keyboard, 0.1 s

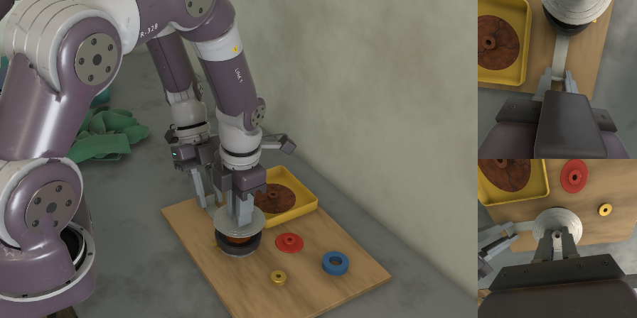R 7 698 788, 0 100 0, 54 0 -84, 20. L -53 751 894, 22 88 -41, -87 -1 -49, 26. Base. Camera 786, 1 59 81, 100 -1 0

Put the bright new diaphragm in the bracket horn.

R> f1 s1 x20 L> x25
